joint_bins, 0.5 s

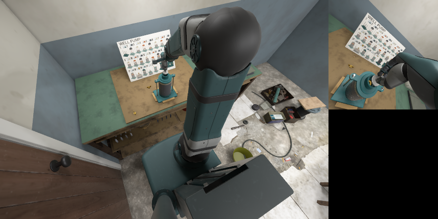R joints 14 7 123 12 -1, 542 -104 276, 2 -1 -100, 97 -23 3, 4, tips 15 36 124, 21 54 125, 4 55 126. Torso joints 692. Base. Head -24 60. Camera 1 145 797, 46 -21 -86, -41 -91 0

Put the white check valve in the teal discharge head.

128 134 137 107 125 0 128 128 128 128 128 128 128 128 128 128 128 128 128 128 128
